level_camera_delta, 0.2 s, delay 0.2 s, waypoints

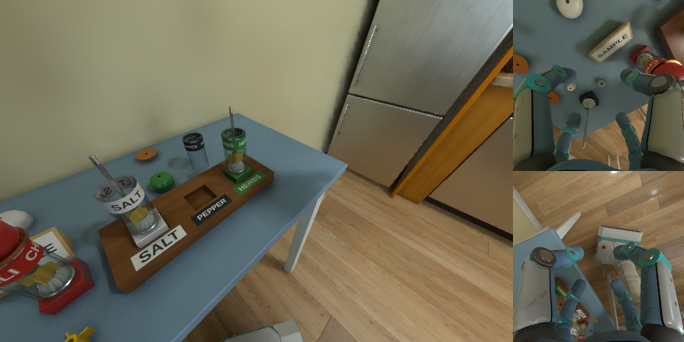R 355 4 222, 0 100 -1, -40 -1 -91, 49, tips 0 -31 123, 32 0 123, 0 31 123, -32 0 123. L -400 109 66, 0 100 0, 63 0 78, 69, tips 0 41 123, 42 0 123, 0 -41 123, -41 0 123. Base. Head -13 42. Camera 1129, 0 67 74, 100 0 0

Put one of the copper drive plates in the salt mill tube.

R500500500500500500501t500500500i500500500m500500500r500500500 L458518463500502501501i500500500m500500500r500500500 B499500501 E500499
